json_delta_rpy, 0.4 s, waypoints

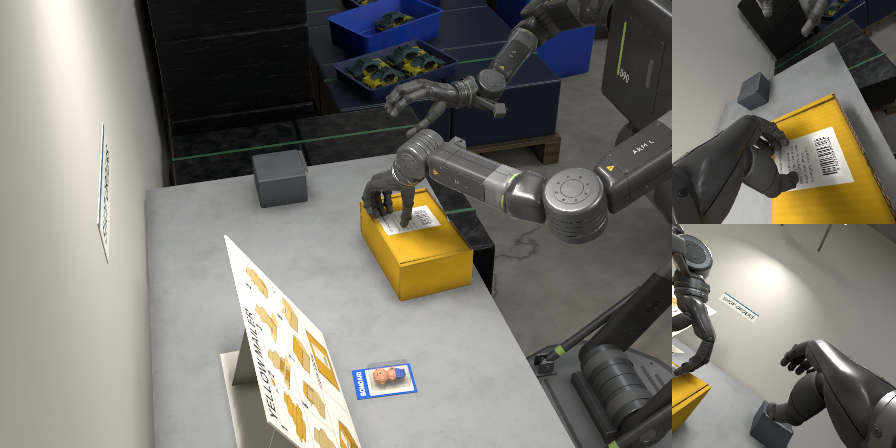R 460 -246 199, 82 21 -53, 51 14 85, 60, tips 15 10 124, 21 84 125, 4 85 125, -12 85 122, -27 87 109. L 526 -39 102, -1 2 -100, -40 92 2, 42, tips 15 -20 124, 22 -76 126, 4 -77 125, -12 -74 122, -28 -76 109. Base. Camera 842 1338 1085, -11 -81 -58, -98 17 -5

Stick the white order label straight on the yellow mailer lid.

{"right": {"position": {"x": 1.4, "y": -0.6, "z": -1.1}, "rotation": {"roll": 0.0, "pitch": 0.0, "yaw": -0.1}, "grip": 0.64, "thumb": {"thumb_x": 0.1, "thumb_y": -1.0, "thumb_z": 0.0}, "index": {"index_x": 0.0, "index_y": 0.7, "index_z": 0.0}, "middle": {"middle_x": 0.1, "middle_y": 0.7, "middle_z": 0.0}, "ring": {"ring_x": 0.0, "ring_y": 0.7, "ring_z": 0.0}, "little": {"little_x": 0.0, "little_y": 1.2, "little_z": 0.0}}, "left": {"position": {"x": 10.9, "y": 37.3, "z": 48.2}, "rotation": {"roll": 0.4, "pitch": -0.2, "yaw": 5.9}, "grip": 0.57, "thumb": {"thumb_x": -0.1, "thumb_y": 7.0, "thumb_z": 0.0}, "index": {"index_x": -1.0, "index_y": -6.6, "index_z": -0.1}, "middle": {"middle_x": 0.0, "middle_y": -6.6, "middle_z": 0.9}, "ring": {"ring_x": 0.0, "ring_y": -7.3, "ring_z": 0.0}, "little": {"little_x": 0.0, "little_y": -7.0, "little_z": 0.0}}, "base": {"forward": 0.1, "left": 0.0, "turn_left": 0.0}}
